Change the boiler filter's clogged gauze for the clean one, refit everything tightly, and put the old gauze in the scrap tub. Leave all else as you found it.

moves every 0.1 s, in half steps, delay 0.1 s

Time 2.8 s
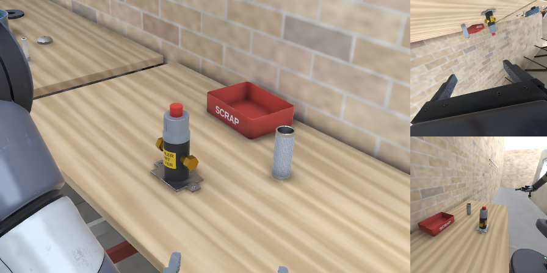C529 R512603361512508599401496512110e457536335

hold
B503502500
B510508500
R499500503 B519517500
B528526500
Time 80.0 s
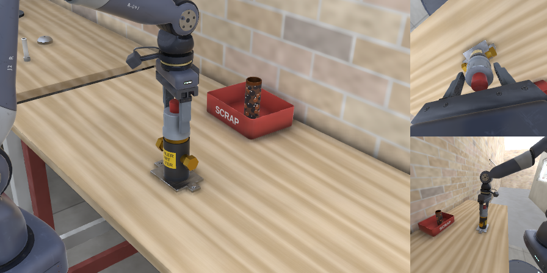C529 R491629495500600500454500589070e434527448

R500500500500500500460
R499500498500500500460
R499500498500512500490
R499500498500556500490
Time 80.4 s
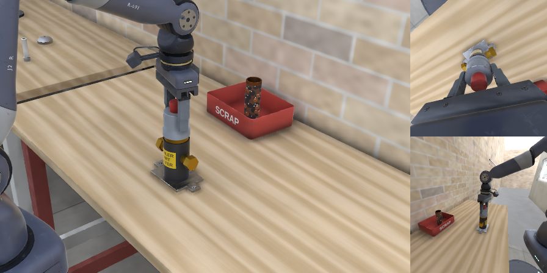C529 R491629495500600500454500589056e434527448

R499500498499598503490
R499500498499616503500
R499500498501620502500
R499500498500620500500
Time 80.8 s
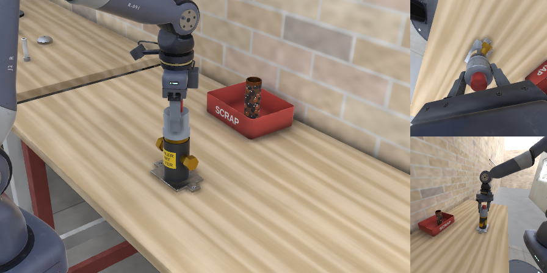C529 R491629495500600500514500599056e434528448

R499500498499620503500
R500500500499622503500
R500500500499622503500
R500500500499618503500
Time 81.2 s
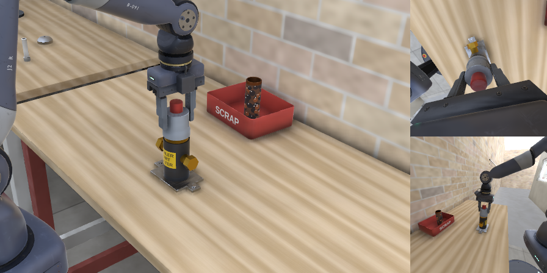C529 R491629495500600500586500550056e433527448

R500500500501620502500
R500500500502622504500
R500500500502620504500
R502502499502622504500
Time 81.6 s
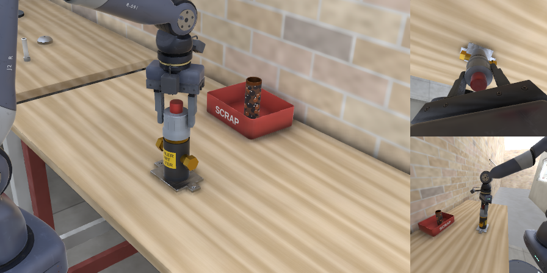C529 R491629495501600500594499465056e433527448

R502502499502622504500
R502502499502622504500
R502502499504622503500
R502502499503622501500
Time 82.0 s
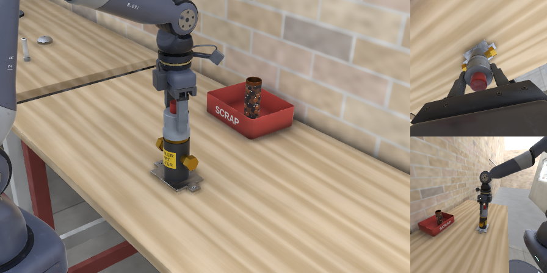C529 R491629495500600499531499405056e434528449

R502502499503620501500
R502502499503620501500
R502502499502622499500
R502502499500622500500
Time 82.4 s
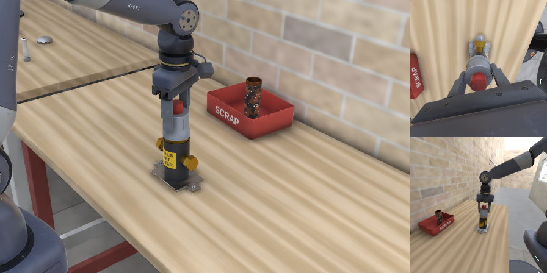C529 R491629495499600500445499417056e434528449

R501502497500620500500
R501502497500620500500
R501502497500618500500
R501502497501620502500
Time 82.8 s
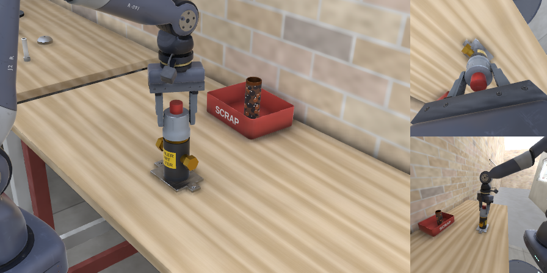C529 R491629496500600500400500492056e434528449

R501502497501608502510
R501502497501566502509
R501502497501514502500
R499500498500450500500
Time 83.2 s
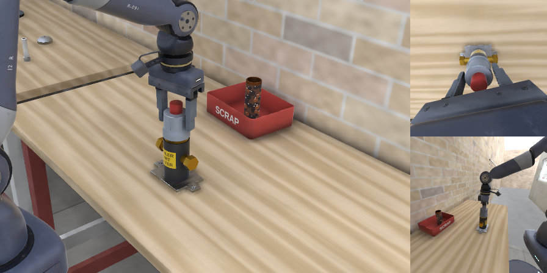C529 R491630495500600500420500560066e434528449

R499498498499402498500
R500498500499382498500
R500500500500382500500
R499500498500382500500
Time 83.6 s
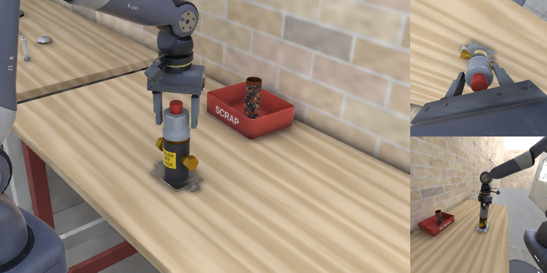C529 R491629495501600500401501517065e434528449

R499500498500380500500
R499498498501378497500
R500498500501378497500
R500498500499380498500
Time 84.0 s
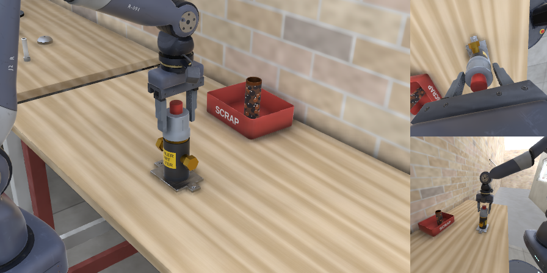C529 R491630495500600500433500426065e434528449

R500500500500380500500
R499500498500378500500
R501500497499380498500
R499500498499378498500
